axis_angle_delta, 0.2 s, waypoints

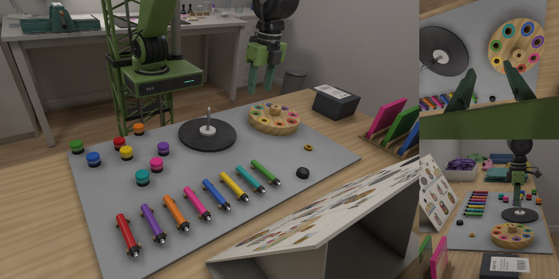R 703 83 138, 0 -1 -100, 0 100 -1, 57. Base. Camera 1202 -453 442, -66 48 -57, 55 83 6

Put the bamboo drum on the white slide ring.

position: 1.0 4.8 -1.4; rotation: 0.98 -0.10 0.19 0.3
